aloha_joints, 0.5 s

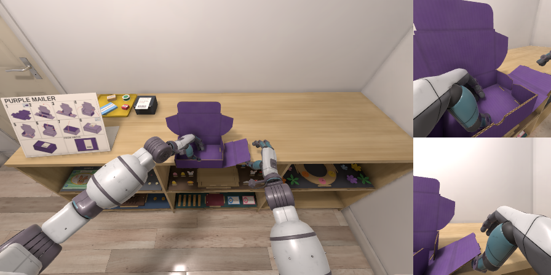R joints -5 11 -2 118 -11 -23 53, 599 -217 68, 70 31 -65, 71 -43 56, 70, tips 21 13 154, 29 104 154, 6 103 155. L joints 31 36 -42 105 40 -44 39, 629 41 26, 0 -50 -87, -97 21 -12, 44, tips 23 -26 153, 30 -91 155, 7 -91 154. Torso joints 554. Base. Head 0 48. Camera 124 1 712, 67 0 -75, 0 -100 0
[0.539, 0.633, -0.735, 1.832, 0.692, -0.759, 0.686, 0.37, 0.023, -0.026, 0.153, 0.030, -0.091, 0.155, 0.007, -0.091, 0.154, -0.095, 0.196, -0.041, 2.052, -0.188, -0.398, 0.919, 0.59, 0.021, 0.013, 0.154, 0.029, 0.104, 0.154, 0.006, 0.103, 0.155, 0.554, 0.000, 0.000, 0.000, 0.004, 0.843]

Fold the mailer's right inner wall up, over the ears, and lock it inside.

[0.534, 0.623, -0.739, 1.811, 0.681, -0.741, 0.680, 0.39, 0.020, -0.023, 0.154, 0.030, -0.091, 0.155, 0.006, -0.091, 0.155, -0.087, 0.198, -0.042, 2.054, -0.186, -0.402, 0.919, 0.58, 0.021, 0.013, 0.154, 0.029, 0.104, 0.154, 0.006, 0.104, 0.154, 0.552, 0.000, 0.000, 0.000, 0.003, 0.843]
